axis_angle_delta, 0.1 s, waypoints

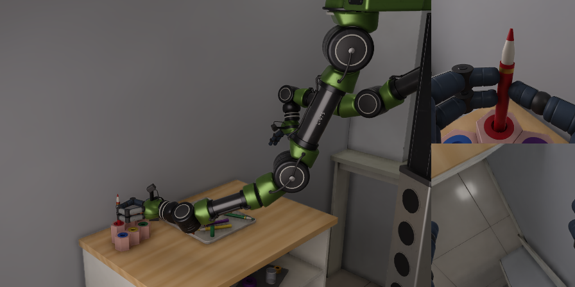R 639 131 150, 28 15 -95, 95 10 30, 126, tips 0 -75 146, 12 73 147, -12 73 147. L 371 821 114, 26 97 -1, 97 -26 0, 7, tips 0 13 128, 12 -11 130, -12 -11 130. Base. Camera -1053 940 781, 91 -28 -31, -30 -96 1

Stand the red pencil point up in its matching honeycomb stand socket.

right position: 0.0 0.0 0.0; rotation: -0.47 0.88 -0.06 0.3; thumb: 0.0 0.0 0.0; index: 0.0 0.0 0.0; middle: 0.0 0.0 0.0
left position: 0.0 -0.1 -1.3; gripper: 0.0; thumb: 0.0 -0.3 -0.1; index: 0.0 0.3 -0.1; middle: 0.0 0.2 -0.1
base: 0.0 0.0 0.0
